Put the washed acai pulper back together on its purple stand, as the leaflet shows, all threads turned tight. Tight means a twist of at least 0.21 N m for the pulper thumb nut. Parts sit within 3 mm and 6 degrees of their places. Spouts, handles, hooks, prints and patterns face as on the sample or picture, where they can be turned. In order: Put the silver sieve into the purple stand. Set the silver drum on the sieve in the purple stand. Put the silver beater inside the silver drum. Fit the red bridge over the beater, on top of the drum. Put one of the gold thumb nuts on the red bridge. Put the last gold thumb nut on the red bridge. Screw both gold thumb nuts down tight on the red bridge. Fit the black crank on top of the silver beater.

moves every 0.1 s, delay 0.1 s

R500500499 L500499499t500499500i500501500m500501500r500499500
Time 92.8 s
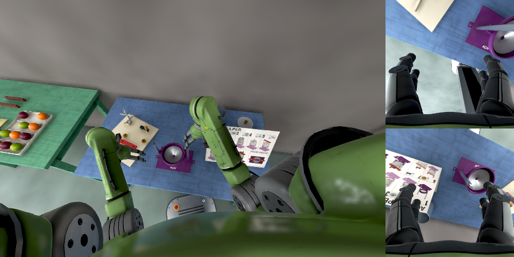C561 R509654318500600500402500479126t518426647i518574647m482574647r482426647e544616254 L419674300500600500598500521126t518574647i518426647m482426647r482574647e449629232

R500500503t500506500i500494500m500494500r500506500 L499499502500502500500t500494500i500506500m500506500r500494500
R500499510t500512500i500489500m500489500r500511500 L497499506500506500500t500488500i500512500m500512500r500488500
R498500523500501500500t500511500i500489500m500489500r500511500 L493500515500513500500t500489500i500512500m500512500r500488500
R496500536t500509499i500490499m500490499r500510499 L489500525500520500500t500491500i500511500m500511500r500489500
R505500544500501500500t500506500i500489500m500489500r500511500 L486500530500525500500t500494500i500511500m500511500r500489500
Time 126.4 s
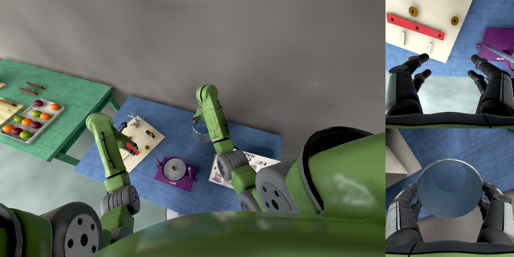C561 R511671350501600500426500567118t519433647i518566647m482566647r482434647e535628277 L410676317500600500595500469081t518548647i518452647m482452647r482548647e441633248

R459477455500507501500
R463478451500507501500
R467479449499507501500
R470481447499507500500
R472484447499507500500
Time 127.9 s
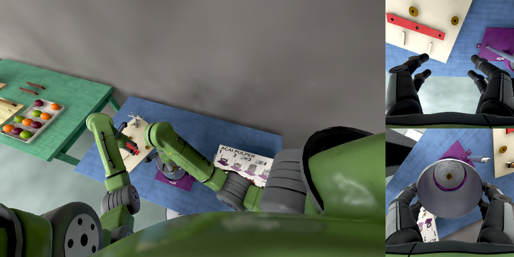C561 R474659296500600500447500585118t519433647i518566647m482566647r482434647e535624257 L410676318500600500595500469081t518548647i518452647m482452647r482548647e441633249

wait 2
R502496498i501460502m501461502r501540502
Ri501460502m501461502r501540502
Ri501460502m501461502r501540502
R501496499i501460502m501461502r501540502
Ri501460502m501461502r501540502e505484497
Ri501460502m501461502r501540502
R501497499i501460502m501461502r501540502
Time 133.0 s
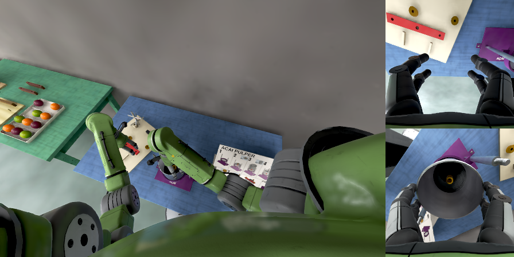C561 R474669297500600500447500585126t518427647i518573647m482573647r482427647e537629257 L410676318500600500595500469081t518548647i518452647m482452647r482548647e441633250

R501493500 L495499504500499500500t500491500i500509500m500509500r500492500
R501486500t500504500i500497500m500497500r500502500 L488500509500497500500t500488500i500512500m500512500r500488500
R501481500t500509500i500491500m500492500r500509500 L477500517500494500500t500490500i500512500m500512500r500488500
R502479502t500511499i500489499m500489499r500511499 L467500525500491500500t500489500i500512500m500512500r500488500
R506482508500502500500t500510499i500490499m500490499r500509499e501483501 L460499531501489501500t500489500i500512500m500512500r500488500
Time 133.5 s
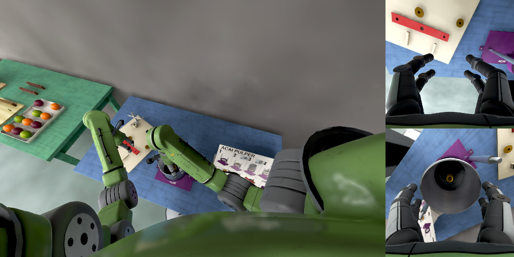C561 R474663297500600500447500585118t518433647i518567647m482567647r482433648e536624258 L402676324500600500597499475055t518536647i518464647m482464647r482536647e435630259

R512486517500504500500t500507499i500489499m500490499r500510499e503481502 L457500533501489501500t500488500i500512500m500512500r500488500e486492519
R521491528500505500500t500506500i500488500m500488500r500511500e503485504 L459500530501490501500t500498499i500503499m500503499r500497499e472486534
R528495538500507500500t500505500i500487500m500487500r500512500 L465499526500491500500t500489497i500516495m500516495r500484495
R532496544500509500500t500506500i500494500m500494500r500505500 L476497519500493501500t500497500i500503500m500503500r500497500
R534496546501509499500t500507500i500495500m500495500r500505500 L486499511501496501500t500497501i500503501m500503501r500497501
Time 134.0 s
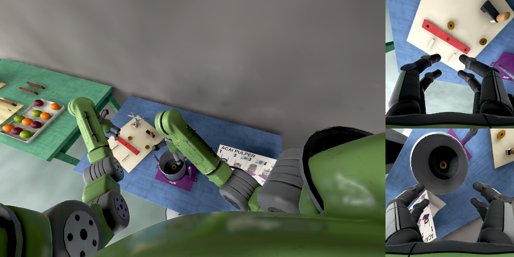C561 R485658312500600499456501590088t518445646i518549646m482549646r482450647e537618261 L382677339501600499600499494024t518521645i518481645m482481645r482520645e422621275

R537496546501509499500t500508500r500504500 L495499504t500495499i500508498m500508498r500492498
R539497544501509500500t500500501i500492500m500492500r500507500 L500498500t500481492i500527488m500527488r500473488
R543498540501509500500t500508501i500481499m500480499r500520499 Lt500501501i500498501m500498501r500502501
R546497536501509499500t500502500i500501500m500501500r500501500
R550497531501509499500t500502499m500506500r500495500e508493514 L501499499e500501501
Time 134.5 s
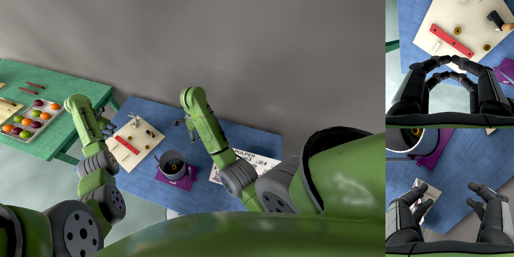C561 R508656337500600499474501596065t518455647i518536646m482536646r482463647e538616270 L379677341500600500600500496014t518517646i518486645m482486645r482514645e420621276

R553497525501509500500 Le500500502
R557497517501509500500 Lt500501500
R558497510501509499500
R559497505500509499500
R558496502500509499500
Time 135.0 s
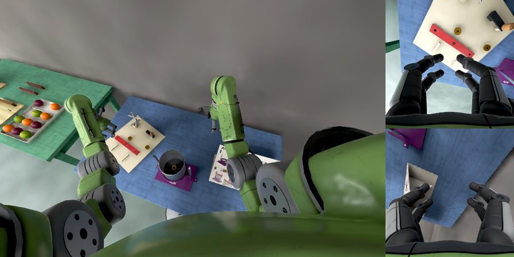C561 R538655346499600499490500600076t518454646i518546646m482546646r482454647e545614272 L379677341500600500600500496024t518520647i518480647m482480647r482520647e420621276

R553497501500508499500
R545498501500507499500
R532498501501505499500
R519498500501503499500
R508499499
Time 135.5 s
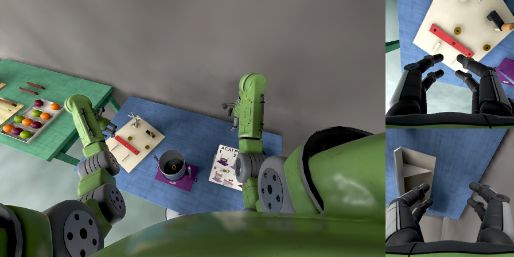C561 R558654347499600500501500600076t518454646i518546646m482546646r482454647e549613273 L379677341500600500600500496024t518520647i518480647m482480647r482520647e420621276

hold
hold
hold
hold
B499502498
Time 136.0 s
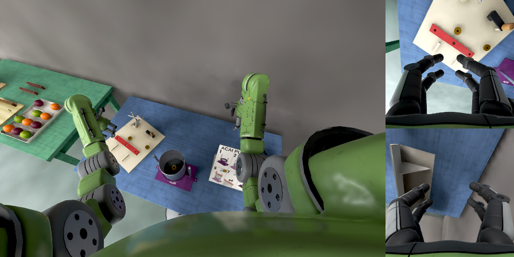C561 R559654347500600500502500600076t518454646i518546646m482546646r482454647e549613273 L379677341500600500600500496024t518520647i518480647m482480647r482520647e420621276

B498508491
B496516482
B494524474
B493531467
B491538459
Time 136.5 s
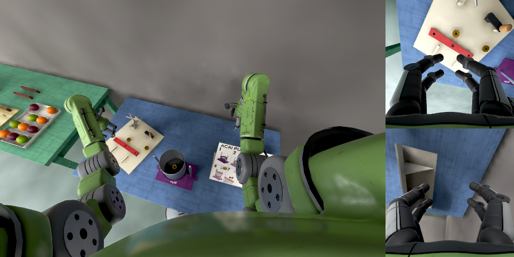C561 R559654347500600500502500600076t518454646i518546646m482546646r482454647e548613273 L378677341500600500600500496024t518520647i518480647m482480647r482520647e419621275

B490545452
B489550446
B489554441
B488558436
B488561433
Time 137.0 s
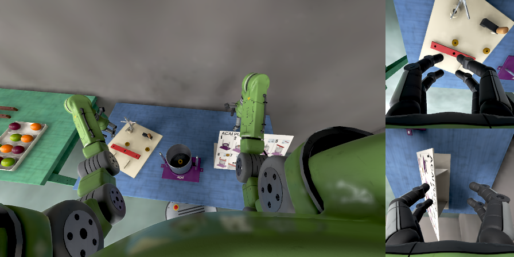C561 R559654347500600500502500600076t518454646i518546646m482546646r482454647e549613274 L379677341500600500600500496024t518520647i518480647m482480647r482520647e420621276

B487562432
B487563432
B487564431
B488562432
B488559436
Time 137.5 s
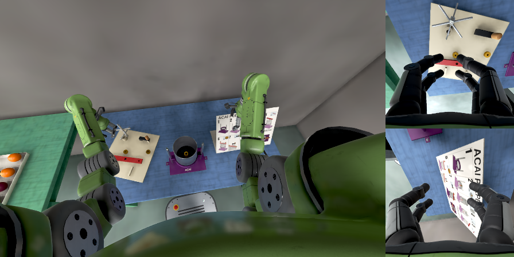C560 R559654347500600500502500600076t518454646i518546646m482546646r482454647e550613274 L379677342500600500600500496024t518520647i518480647m482480647r482520647e420621277

B488555440
B489551444
B490546449
B491541455
B492534463
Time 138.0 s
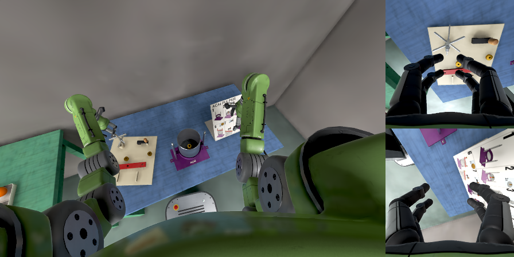C561 R560654347500600500502500600076t518454646i518546646m482546646r482454647e550613274 L379677342500600500600500496024t518520647i518480647m482480647r482520647e421621277

B494526471
B495519479
B497512487
hold
hold
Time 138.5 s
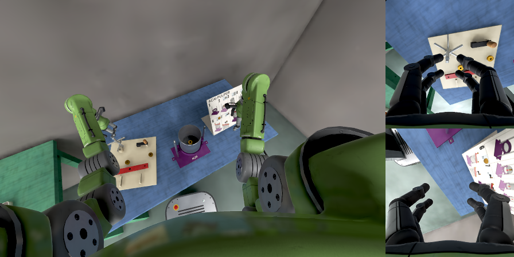C561 R560654347500600500502500600076t518454646i518546646m482546646r482454647e551613274 L380677342500600500600500496024t518520647i518480647m482480647r482520647e421621277

L501499499500505500500 B500500500
L500499499500511500500
L497499498500521500500
L494499497500530500500
L493499497500538500500
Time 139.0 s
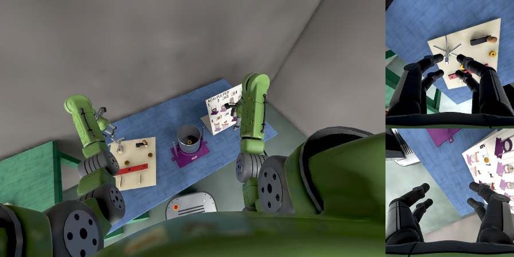C561 R559654347500600500502500600076t518454646i518546646m482546646r482454647e549613273 L378677341500600500596500473024t518520647i518480647m482480647r482520647e419621276

L494498497500542500500
L495498498500544500500
L496499498500544500500
L495499497500544500500
L495499497500542500500
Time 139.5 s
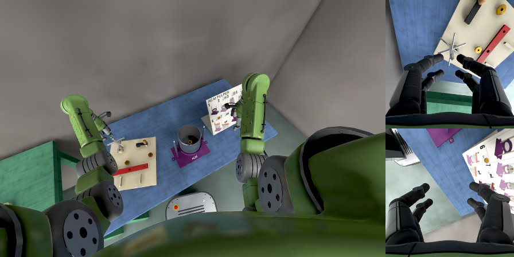C561 R559654347500600500502500600076t518454646i518546646m482546646r482454647e549613273 L374677340500600500540500408024t518520647i518480647m482480647r482520647e418621277

L496499497501534500500
L497499498501526501500
L498499498500515501500
L500499499500507500500
hold
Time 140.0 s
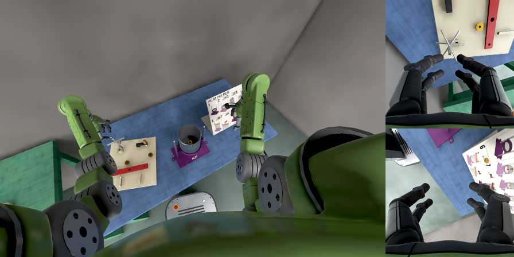C561 R559654347500600500502500600076t518454646i518546646m482546646r482454647e550613273 L373677340500600500500500400024t518520647i518480647m482480647r482520647e417622276

hold
hold
L500500499
L499501499
L499503499
L500505499499500500500
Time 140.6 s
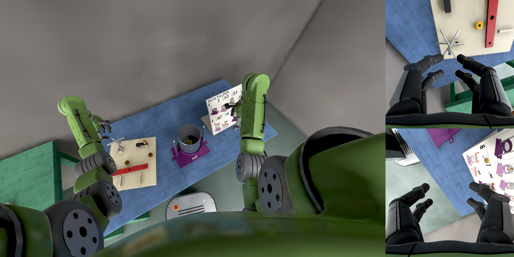C561 R559654347500600500502500600076t518454646i518546646m482546646r482454647e549613273 L373677340500600500499500400024t518520647i518480647m482480647r482520647e417622276

L500507499
L500510499
L500514499
L501517499
L501513499
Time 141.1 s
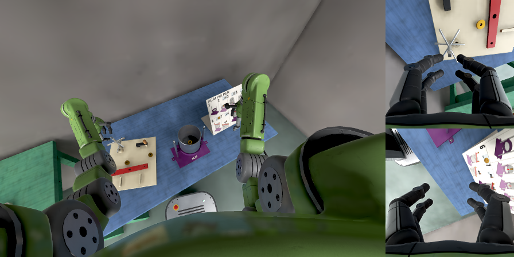C561 R559654347500600500502500600076t518454646i518546646m482546646r482454647e549613273 L372685340500600499499499400024t518520647i518480647m482480647r482520647e417622277

L501507499
hold
L501500499
hold
hold
Lt500497500i500503500m500503500r500497500
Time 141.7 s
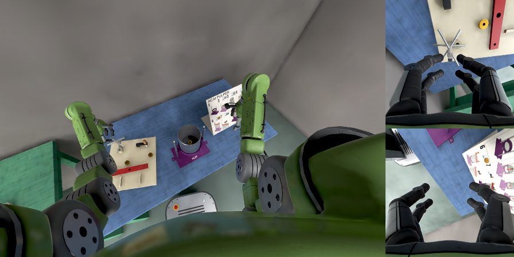C561 R559654347500600500502500600076t518454646i518546646m482546646r482454647e549613273 L372687340500600499499499400024t518520647i518480647m482480647r482520647e417623277

Lt500495500i500505500m500505500r500495500
Lt500495500i500505500m500505500
Lt500495500i500505500m500505500r500495500
Lt500495500i500505500m500505500r500495500
Lt500495500i500505500m500505500r500495500
Lt500495500i500505500m500505500r500495500
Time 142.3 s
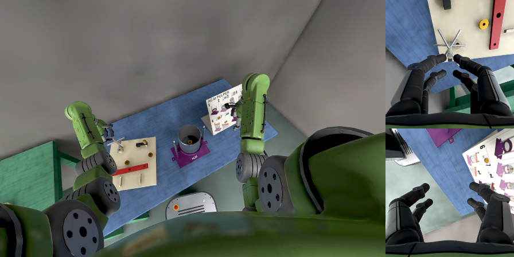C561 R559654347500600500502500600076t518454646i518546646m482546646r482454647e549613273 L372687340500600499499499400007t518511647i518488647m482488647r482512647e417623277

Lt500495500i500505500m500505500r500495500
Lt500500499i500501500m500505500r500495500
Lt500501499i500500499m500505500r500495500
Lt500493497i500510496m500506497r500494497
Lt500483493i500521490m500518490r500483490
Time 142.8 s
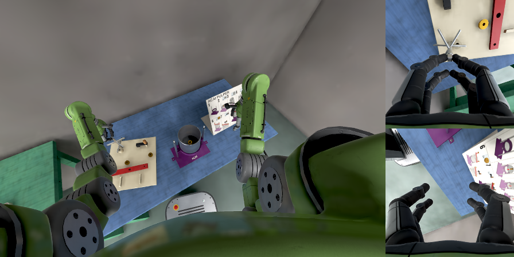C561 R559654347500600500502500600076t518454646i518546646m482546646r482454647e549613273 L372687340500600499499499400006t518511647i518489647m482493647r482507647e417623277

Lt500477489i500531483m500527482r500473482
Lt500477487i500533480m500528481r500472481
Lt500478488r500472482
hold
L501498499r500473483
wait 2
L501491499
L501483499
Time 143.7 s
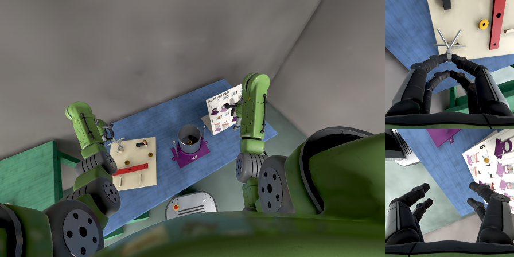C561 R559654347500600500502500600076t518454646i518546646m482546646r482454647e550613273 L373687340500600499499499400002t518508646i518490647m482495645r482505645e417623276

L500473499
L501466499500501500500
L506466500500502500500e500496502
L514470502500504500500e504497503
L528472504500507499500e511499504
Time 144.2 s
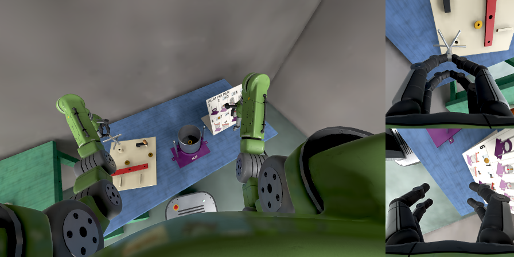C561 R559654347500600500502500600076t518454646i518546646m482546646r482454647e550613273 L375670340499600500496500400002t518508646i518490647m482495645r482505645e418621277

L541472507500510499500
L551473509499512500500
L557473511499514500500
L559474511500515499500
L559474509500514499500
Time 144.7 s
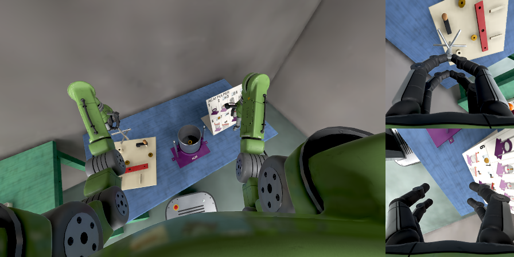C561 R559654347500600500502500600076t518454646i518546646m482546646r482454647e549613273 L401657345499600501473500404002t518508646i518490647m482495645r482505645e430619278

L559474507499514499500
L560474505499515499500
L560474502499515499500
L560474499499514499500
L560474497500515499500
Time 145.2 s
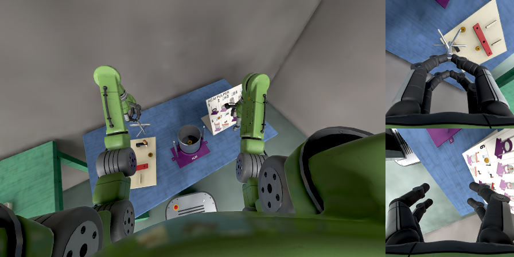C561 R559654347500600500502500600076t518454646i518546646m482546646r482454647e549613273 L433643348499600500449499414002t518508646i518490647m482495645r482505645e443608276

L559474494500515499500
L559474491499515499500
L558474490499514499500
L558476488500514499500
L559479487500515499500
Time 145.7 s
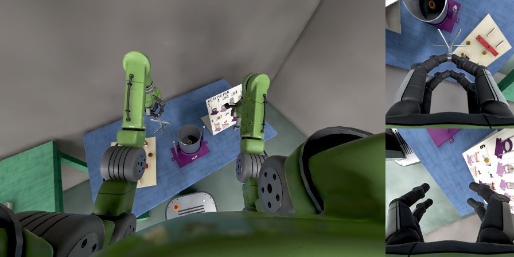C561 R559654347500600500502500600076t518454646i518546646m482546646r482454647e549613273 L462631345499600500429499429002t518508646i518490647m482495645r482505645e455595272

L558486486499515499500
Re500501501 L555491486499514499500e520485497
L546495488500512499500e517491499
L534497491500509499500e513497501
L519499494e508500502
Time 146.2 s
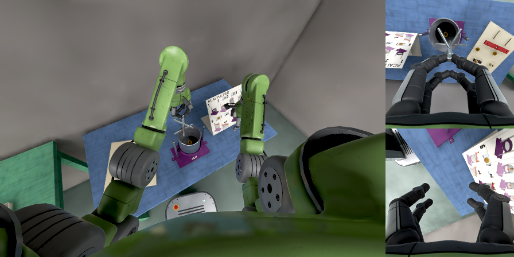C561 R559655347500600500502500600076t518454646i518546646m482546646r482454647e549614273 L490626339499600500414499449002t518508646i518490647m482495645r482505645e465590271

L507498497500502499500e503499502
Le501499502
hold
L499499498
hold
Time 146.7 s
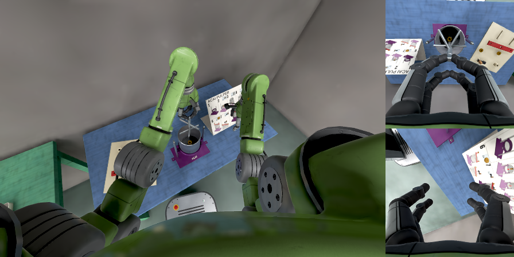C561 R559655347500600500502500600076t518454646i518546646m482546646r482454647e549614273 L494626338500600500412500452002t518508646i518490647m482495645r482505645e466590271

hold
L499501499
L498504500
L497508500500499500500
L497512500
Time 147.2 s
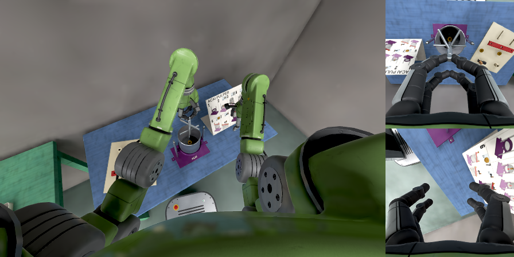C561 R559655347500600500502500600076t518454646i518546646m482546646r482454647e549614273 L494628338499600500412500452002t518508646i518490647m482495645r482505645e466592271

L499518500
L499523499
L499530498500500499500
L499534498
L499534498
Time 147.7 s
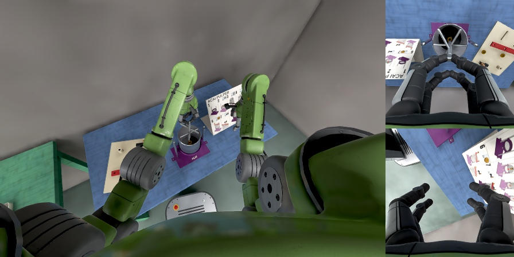C561 R559655347500600500502500600076t518454646i518546646m482546646r482454647e549614273 L493643338500600500413500451002t518508646i518490647m482495645r482505645e465603270

L499529499
L499519498
L500508498
hold
hold
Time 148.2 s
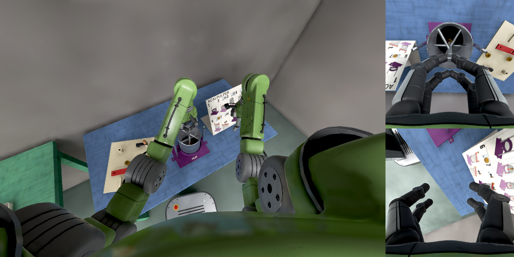C561 R559655347500600500502500600076t518454646i518546646m482546646r482454647e549614273 L494653338500600500413500451002t518508646i518490647m482495645r482505645e465609269

L499498499
hold
hold
hold
L498499498
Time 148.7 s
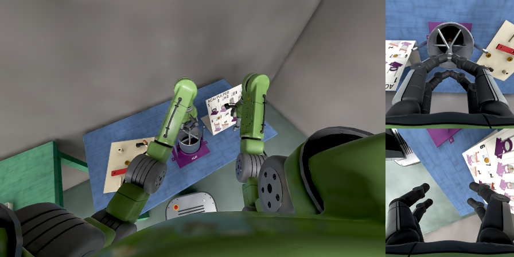C561 R559655347500600500502500600076t518454646i518546646m482546646r482454647e549614273 L493653339500600500413500451002t518508646i518490647m482495645r482505645e465609269

hold
hold
hold
L499499499
L499501499
